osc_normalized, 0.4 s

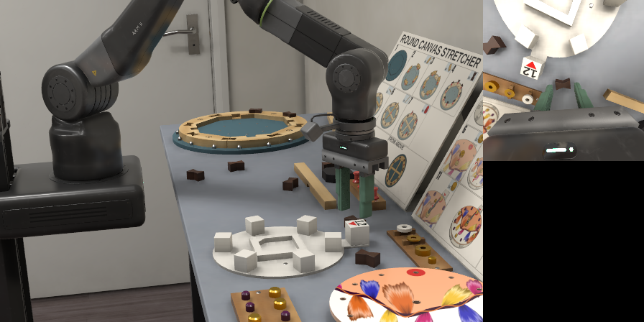R 517 -426 39, 0 0 -100, -46 89 0, 42. Base. Camera 161 -1666 488, 13 95 -27, 99 -15 -5

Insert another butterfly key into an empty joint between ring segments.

[0.002, -0.002, -0.089, 0.000, 0.000, 0.000, 0.24, 0.000, 0.000, 0.000]
